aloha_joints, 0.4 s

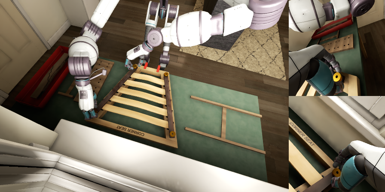R joints 78 28 -31 83 36 -76 13, 917 -216 80, 0 -1 -100, 98 21 0, 28, tips 21 34 153, 34 83 154, 8 82 154. L joints 132 31 -119 123 59 -34 41, 563 -80 81, 0 1 -100, -40 92 1, 28, tips 24 -32 152, 34 -80 154, 8 -79 154. Torso joints 370. Base. Camera 1154 87 789, -47 -7 -88, -21 98 3
[2.302, 0.549, -2.074, 2.145, 1.032, -0.595, 0.714, 0.23, 0.024, -0.032, 0.152, 0.034, -0.080, 0.154, 0.008, -0.079, 0.154, 1.370, 0.480, -0.542, 1.448, 0.625, -1.335, 0.221, 0.23, 0.021, 0.034, 0.153, 0.034, 0.083, 0.154, 0.008, 0.082, 0.154, 0.370, 0.000, 0.000, 0.000]

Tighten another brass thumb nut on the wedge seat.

[2.138, 0.524, -1.906, 2.246, 0.707, -1.143, 1.426, 0.31, 0.021, -0.028, 0.153, 0.034, -0.086, 0.154, 0.009, -0.087, 0.154, 1.450, 0.497, -0.552, 1.262, 1.061, -1.316, -0.472, 0.25, 0.021, 0.035, 0.153, 0.034, 0.083, 0.154, 0.009, 0.082, 0.154, 0.371, 0.000, 0.000, 0.000]
